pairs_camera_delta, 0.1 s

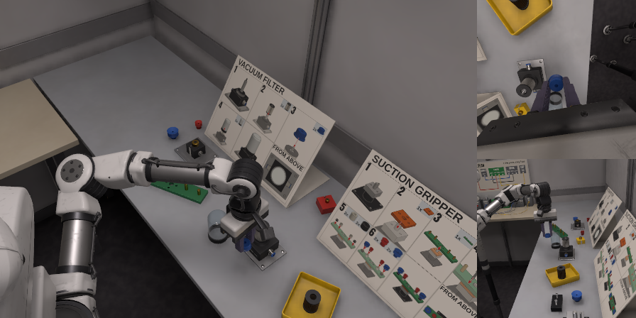R 15 198 1014, 0 71 70, -70 51 -51, 26. Camera 1010, 1 -70 -71

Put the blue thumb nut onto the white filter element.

position x=+26 y=-36 z=+24 rotation rx=+0.4 ry=-7.2 rz=-6.9 grip=-25
